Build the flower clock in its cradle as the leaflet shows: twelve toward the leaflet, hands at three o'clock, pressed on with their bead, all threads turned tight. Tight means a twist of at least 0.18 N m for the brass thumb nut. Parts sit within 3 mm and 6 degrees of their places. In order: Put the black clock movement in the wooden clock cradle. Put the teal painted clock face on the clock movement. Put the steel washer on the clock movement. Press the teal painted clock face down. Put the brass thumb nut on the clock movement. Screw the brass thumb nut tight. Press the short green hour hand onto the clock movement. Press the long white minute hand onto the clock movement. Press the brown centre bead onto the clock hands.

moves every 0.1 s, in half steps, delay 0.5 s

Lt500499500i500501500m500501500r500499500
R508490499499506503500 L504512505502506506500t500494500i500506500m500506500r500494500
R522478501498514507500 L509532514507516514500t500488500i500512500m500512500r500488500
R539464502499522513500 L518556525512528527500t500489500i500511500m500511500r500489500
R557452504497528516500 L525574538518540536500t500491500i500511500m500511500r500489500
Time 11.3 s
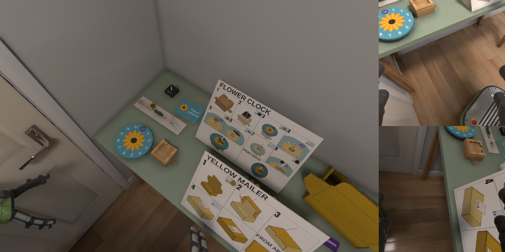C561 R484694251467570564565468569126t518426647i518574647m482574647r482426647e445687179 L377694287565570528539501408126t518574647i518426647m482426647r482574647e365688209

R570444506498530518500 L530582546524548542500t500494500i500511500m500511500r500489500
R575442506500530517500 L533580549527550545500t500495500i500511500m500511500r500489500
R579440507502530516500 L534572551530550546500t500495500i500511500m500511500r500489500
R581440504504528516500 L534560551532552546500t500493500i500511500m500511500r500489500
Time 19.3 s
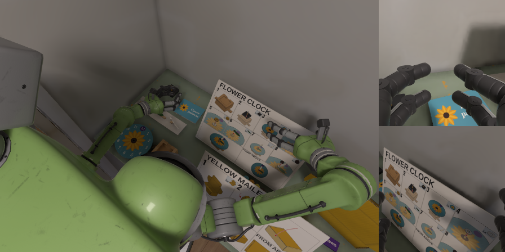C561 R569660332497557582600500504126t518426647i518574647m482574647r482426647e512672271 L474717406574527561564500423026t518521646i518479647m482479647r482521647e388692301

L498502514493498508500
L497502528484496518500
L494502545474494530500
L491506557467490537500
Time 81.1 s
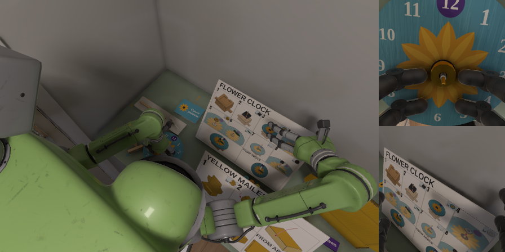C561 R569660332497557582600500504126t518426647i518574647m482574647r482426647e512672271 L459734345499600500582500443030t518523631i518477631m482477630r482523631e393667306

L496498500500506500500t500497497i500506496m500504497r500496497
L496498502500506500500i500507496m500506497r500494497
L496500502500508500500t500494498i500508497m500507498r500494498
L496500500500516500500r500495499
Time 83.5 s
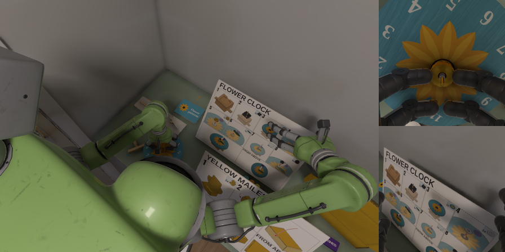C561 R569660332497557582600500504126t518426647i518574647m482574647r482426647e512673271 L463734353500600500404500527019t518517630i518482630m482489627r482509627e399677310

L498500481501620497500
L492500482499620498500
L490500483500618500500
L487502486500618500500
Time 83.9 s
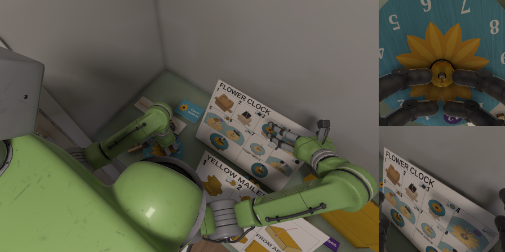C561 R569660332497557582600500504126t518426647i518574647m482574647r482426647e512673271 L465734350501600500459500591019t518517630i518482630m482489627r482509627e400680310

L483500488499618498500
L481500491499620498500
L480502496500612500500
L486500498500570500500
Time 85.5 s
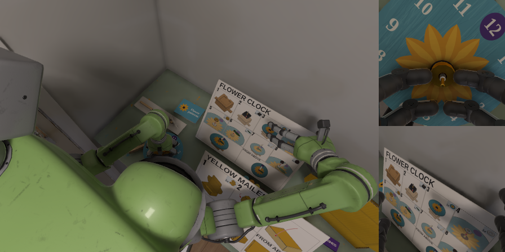C561 R569660332497557582600500504126t518426647i518574647m482574647r482426647e512673271 L462734344500600500599501513021t518519630i518482630m482489627r482510627e396685307

L507498515500390500500t500499500i500501500r500504502
L502498514502390499500t500499500
L502498514502390499500r500502500
L496498515501390502500
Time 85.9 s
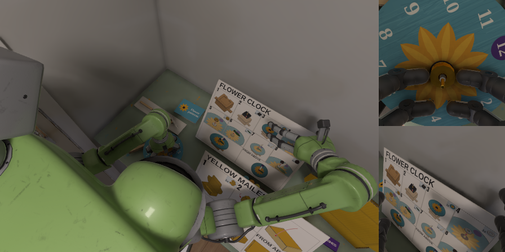C561 R569660332497557582600500504126t518426647i518574647m482574647r482426647e512673271 L464734344500600499585500552028t518523631i518478631m482484628r482515627e397683308

L494498516500390500500r500501500
L491500515500390500500
L488500512500388500500
L484498509500388500500e495494498
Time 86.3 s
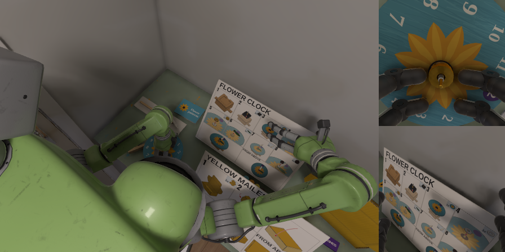C561 R569660332497557582600500504126t518426647i518574647m482574647r482426647e512673271 L466734348501600500511500599030t518523631i518477630m482478630r482522631e399680309

L481498507500390500500
L482498504501390502500
L483500501501390502500
L481500498500388500500
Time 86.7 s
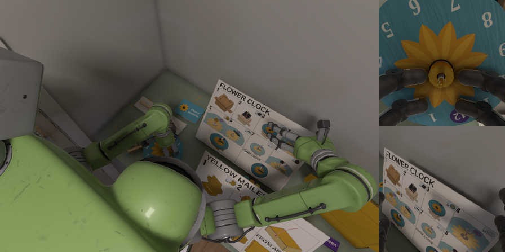C561 R569660332497557582600500504126t518426647i518574647m482574647r482426647e512673271 L465734351500600500435500576030t518523631i518477630m482478630r482523630e399676310

L480500494500388500500
L482498490500390500500
L486498489501390502500
L489500485501390502500
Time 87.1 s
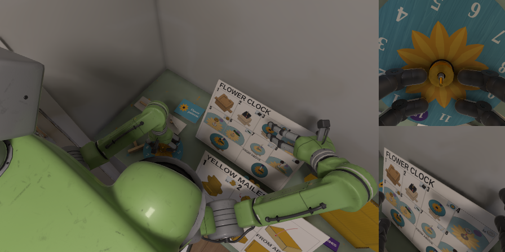C561 R569660332497557582600500504126t518426647i518574647m482574647r482426647e513673271 L462734353500600500400500505030t518523631i518477630m482478630r482523630e397674309

L491500484502390499500e490490492
L494498483502390499500e490494492
L496498482500390500500e493498494
L501498482500390500500e497498497
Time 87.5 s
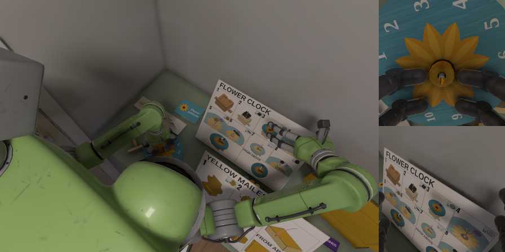C561 R569660332497557582600500504126t518426647i518574647m482574647r482426647e513673271 L459734352500600500422500438030t518523631i518477630m482478630r482523630e395671308

L503500483500388500500e499498498
L507500486500388500500e503500501
L508500488500396500500e503498503
L505498491500434500500
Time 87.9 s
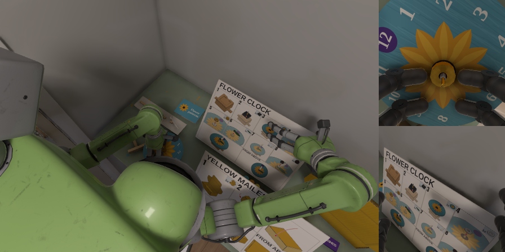C561 R569660332496557582600500504126t518426647i518574647m482574647r482426647e513673271 L457734349499600500492500400030t518523631i518477630m482478630r482523630e393669306

L501498497500476500500
hold
hold
L497500499500502500500t500497500i500503500m500503500r500497500
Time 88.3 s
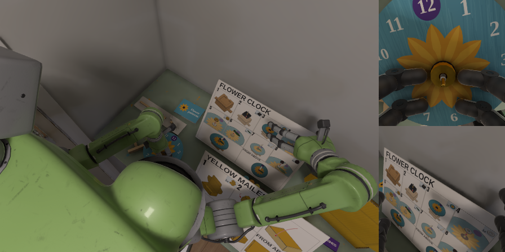C561 R569660332497557582600500504126t518426647i518574647m482574647r482426647e512672271 L458734345499600500574500433030t518523631i518477630m482478630r482523630e393668306

L497500499500504500500t500491500i500508500m500508500r500492500
L497498499500506500500t500499500i500501500m500501500r500499500
L497498499500506500500t500499498i500503498m500503498r500497498
L496500500500506500500t500497497i500505497m500504497r500496497
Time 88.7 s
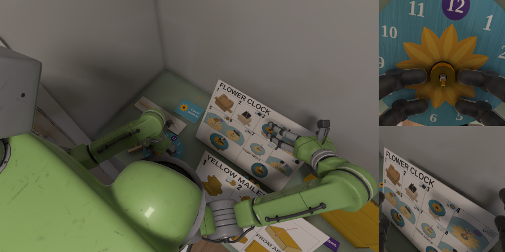C561 R569660332497557582600500504126t518426647i518574647m482574647r482426647e512672271 L459734345499600499586500449030t518523631i518477630m482478630r482523630e393668306

L496500500499508498500t500494498i500508497m500507497r500493497
L496498500499514498500m500506498r500494498
L494498501500524500500t500494498i500507497m500505499r500495499
L493500503500540500500t500494498i500508497
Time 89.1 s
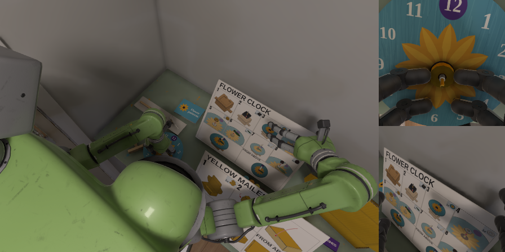C561 R569660332497557582600500504126t518426647i518574647m482574647r482426647e512672271 L459734345499600499584501446023t518520631i518480630m482482630r482519630e393668306

L492500506500556500500t500493498i500509497m500503500r500497500
L489500509500580500500
L491500513500600500500
L492502517499610498500
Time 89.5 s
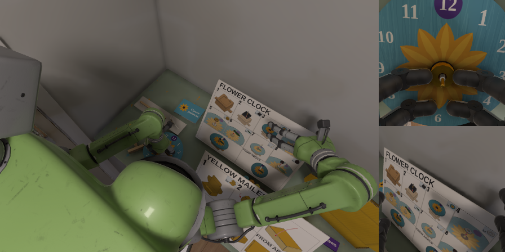C561 R569660332497557582600500504126t518426647i518574647m482574647r482426647e512672271 L459734345499600499579500439020t518518630i518482630m482488627r482512627e393668306

L495502518499612498500
L499502516500610500500
L503502516500610500500e510522507
L505502515500612500500
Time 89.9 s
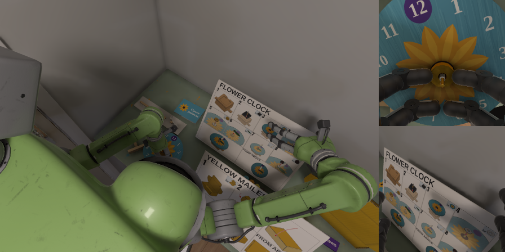C561 R569660331497557582600500504126t518426647i518574647m482574647r482426647e512672271 L457733347499600500532500405019t518517631i518483630m482491627r482509627e393670306

L508500514500612500500
L511502510500612500500
L512502508500610500500
L512502503500612500500
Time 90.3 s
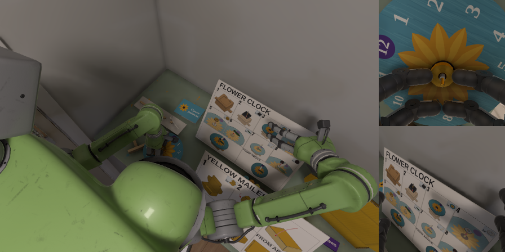C561 R569660331497557582600500504126t518426647i518574647m482574647r482426647e512673271 L458734350499600500453500412019t518517631i518483630m482492627r482509627e394674307

L513502500499612498500
L514502496499612498500
L513500494502612499500
L511500491502612499500
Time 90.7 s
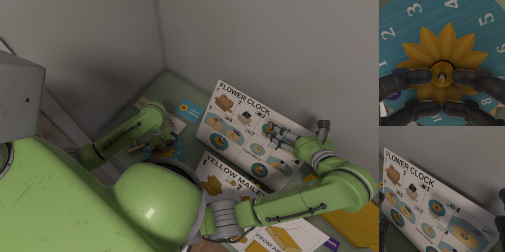C561 R569660331497557582600500504126t518426647i518574647m482574647r482426647e513673271 L460734353500600501403500475019t518517631i518483630m482492627r482509627e397677309

L509502487500612500500
L506502484500612500500
L503502483499612498500
L501502482499610498500
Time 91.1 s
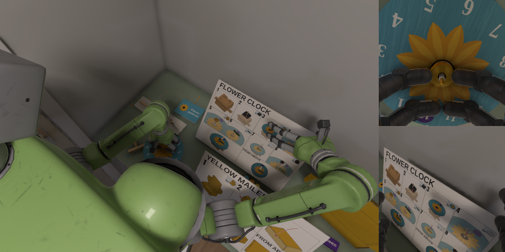C561 R569660331497557582600500504126t518426647i518574647m482574647r482426647e513673271 L463734352500600500410500544019t518517631i518482630m482492627r482509627e399679310

L496502482500612500500
L492502482500612500500
L490502483499612498500
L486502484499612498500
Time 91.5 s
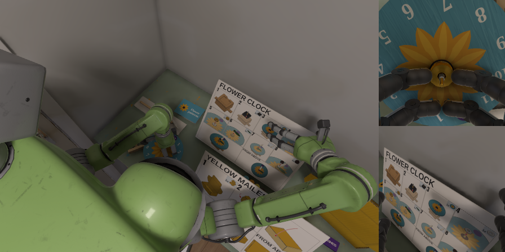C561 R569660332497557582600500504126t518426647i518574647m482574647r482426647e513673271 L466734349501600500482500598018t518517631i518482631m482492627r482509627e400682310

L483502488500612500500
L482502490500612500500
L481502493498604501500
L488502497498566501500
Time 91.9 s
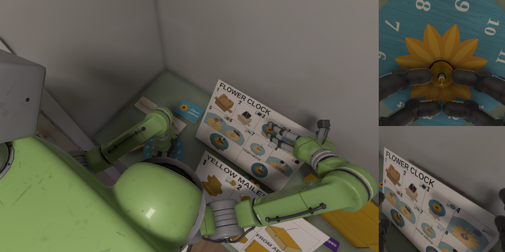C561 R569660332497557582600500504126t518426647i518574647m482574647r482426647e513673271 L465734346500600500551500586018t518517631i518482631m482492627r482509627e399683309

L493502499
hold
hold
L497502499500494500500t500497499i500505498
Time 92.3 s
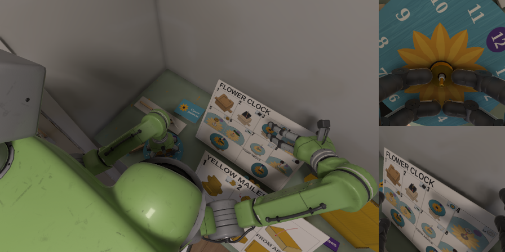C561 R569660332497557582600500504126t518426647i518574647m482574647r482426647e513673271 L462734344500600500599500513018t518517631i518482631m482492627r482509627e396686308

L497502499500488500500t500501500i500501500
L499502498499482498500i500499500m500499500r500501500
L502502499499474498500t500501500i500498500m500498500r500502500
L504500500500456500500t500502500i500497500m500497500r500503500
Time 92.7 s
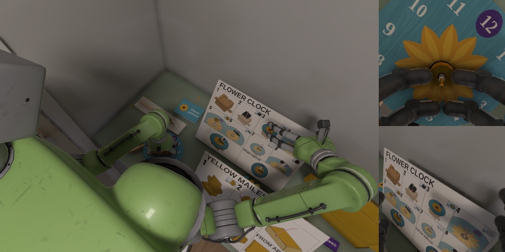C561 R569660331497557582600500504126t518426647i518574647m482574647r482426647e513673271 L462734344499600500600501502018t518517631i518482631m482492627r482509627e396687308

L505500502500436500500t500503500i500497500m500496500r500504500
L509500505500412500500t500506500i500494500m500490502r500510502
L510498508500392500500i500496500m500490503r500510503
L509498511500382500500t500501500i500499500m500492503
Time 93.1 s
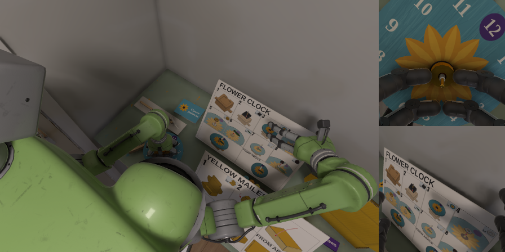C561 R569660332497557582600500504126t518426647i518574647m482574647r482426647e513673271 L462734344500600499599500514022t518519631i518481631m482491627r482510627e396686307

L506498513500380500500m500495502r500504502
L505498515500380500500r500502501
L501498517502380499500i500501500
L497498517502380499500r500501500
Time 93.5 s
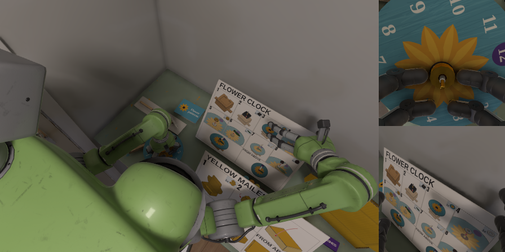C561 R569660332497557582600500504126t518426647i518574647m482574647r482426647e513673271 L464734345500600499573500569033t518524631i518476631m482482629r482518629e398684309

L491500515500382500500
L489498514500380500500e498492501
L483498512501380502500
L483498510500380500500
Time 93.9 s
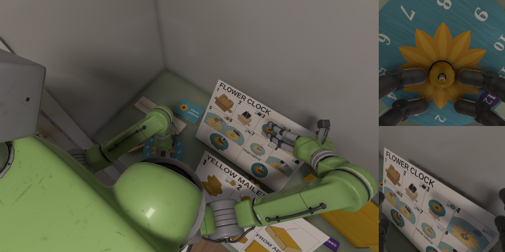C561 R569660332497557582600500504126t518426647i518574647m482574647r482426647e513673271 L466734349501600500493500600031t518523631i518477631m482478631r482522630e400681310

L480500505500380500500
L480500500500380500500
L479500497501380502500
L480498494501380502500
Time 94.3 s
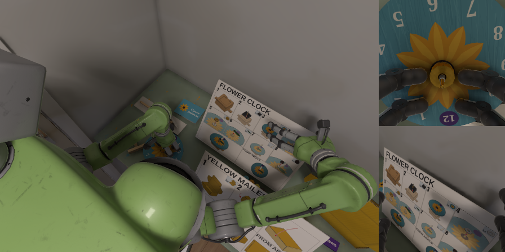C561 R569660332497557582600500504126t518426647i518574647m482574647r482426647e513673271 L464734352501600500426500567030t518523631i518477631m482478631r482523630e399679310

L482498490500380500500
L485500487502380499500e487490491
L486500484501380502500
L492498482500382500500
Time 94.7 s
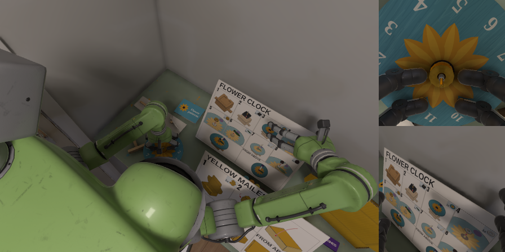C561 R569660332497557582600500504126t518426647i518574647m482574647r482426647e513673271 L460734352500600500404500474030t518523631i518477631m482478631r482523630e397674309

L495498480500380500500
L498500481500380500500e493492494
L502500481500380500500e497498497
L506498484500380500500e500502500
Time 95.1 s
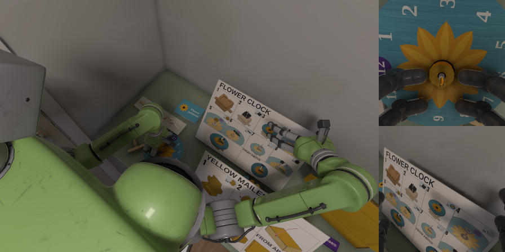C561 R569660332496557582600500504126t518426647i518574647m482574647r482426647e513673271 L457734350499600500459500409030t518523631i518477631m482478631r482523630e394671307

L509498485501388502500e503500501
L505500491500430500500e503500501
L501498497500474500500
hold
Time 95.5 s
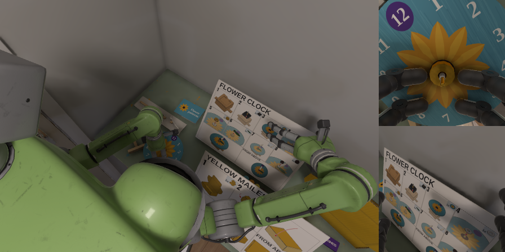C561 R569660332497557582600500504126t518426647i518574647m482574647r482426647e513673271 L457734347499600500535500406030t518523631i518477631m482478631r482523630e392669306

hold
L497500499500502500500t500497500i500503500m500503500r500497500
L497500499500504500500t500491500i500509500m500508500r500492500
L497500499500506500500t500499499i500501499m500501499r500499499
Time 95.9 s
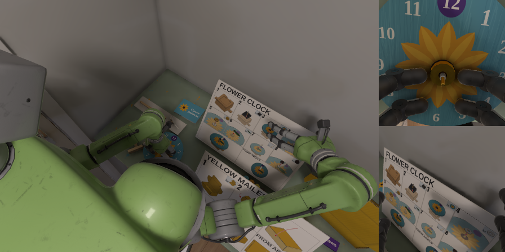C561 R569660332497557582600500504126t518426647i518574647m482574647r482426647e513673271 L459734345499600499584500445030t518523631i518477631m482478631r482523630e393669306

L497498499500506500500t500498498i500503498m500503498r500497498
L496498500500506500500t500497497i500506496m500505497r500495497
L496498500501510497500t500496498i500507497m500507497r500494497
L496500500501516497500t500497499i500504499m500503499r500497499
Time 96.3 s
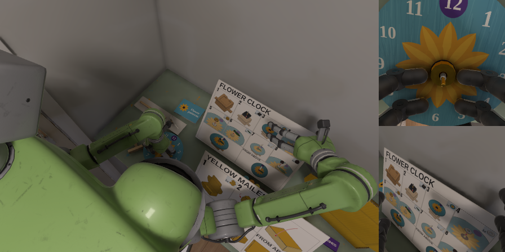C561 R569660332497557582600500504126t518426647i518574647m482574647r482426647e513673271 L459734345499600499584500446027t518521631i518479631m482479631r482521630e393669306

L494500501500522500500t500497500i500503500m500500501r500500501
L493500503500538500500t500498500i500502500
L492502506500558500500m500499501r500501501
L492502510500584500500t500498499i500503499
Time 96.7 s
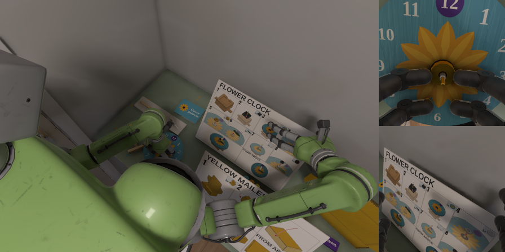C561 R569660332497557582600500504126t518426647i518574647m482574647r482426647e513673271 L459734345499600499581500442020t518519629i518482629m482485628r482516628e393669306

L491502515500606500500t500497499i500504499m500501500r500499500
L492502517500618500500t500496499i500505499m500502500r500497500
L497502517500622500500
L501502517500622500500
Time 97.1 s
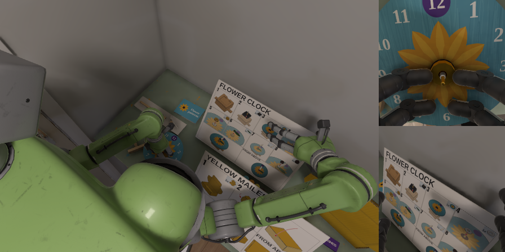C561 R569660331497557582600500504126t518426647i518574647m482574647r482426647e513673271 L458734346500600500561500420019t518518630i518483629m482486629r482514629e392670305

L505502515500622500500i500506499
L508502512500622500500
L511502510500622500500
L513502505500620500500
